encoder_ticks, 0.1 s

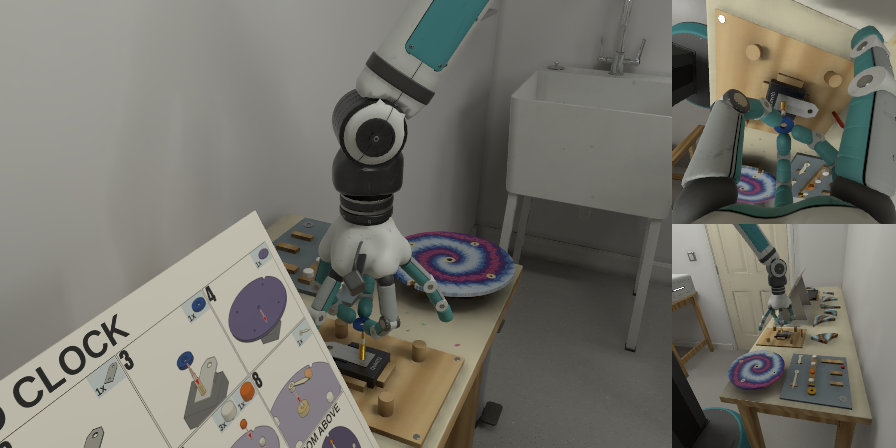R joints -38 48 100 0 32 71, 486 330 76, 0 -1 -100, 84 -54 0, 18, tips 0 -17 133, 100 -32 139, 10 14 133, -10 14 132, -99 -33 139. Torso joints 835. Base. Camera 192 906 524, 45 -78 -43, -86 -50 1
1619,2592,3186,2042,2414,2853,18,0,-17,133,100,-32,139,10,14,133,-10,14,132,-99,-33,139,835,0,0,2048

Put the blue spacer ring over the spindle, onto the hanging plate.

1616,2594,3184,2044,2414,2852,4,0,-15,131,100,-32,139,8,11,131,-9,12,131,-99,-33,139,835,0,0,2048
